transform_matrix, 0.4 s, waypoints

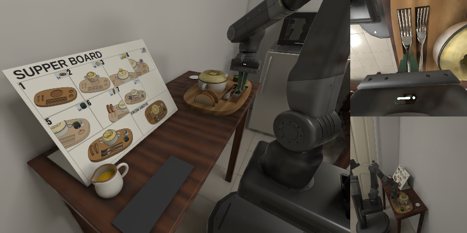R 311 -227 53, 0 0 -100, 100 4 0, 7. Base. Camera 122 530 365, 50 -67 -54, -81 -59 -2
matrix: -0.045 0.999 -0.003 0.311 0.999 0.045 0.004 -0.227 0.004 -0.002 -1.000 0.053; gripper: 0.007
base: 0.000 0.000 0.000

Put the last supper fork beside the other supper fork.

matrix: -0.047 0.999 -0.001 0.311 0.999 0.047 0.003 -0.227 0.003 -0.001 -1.000 0.048; gripper: 0.000
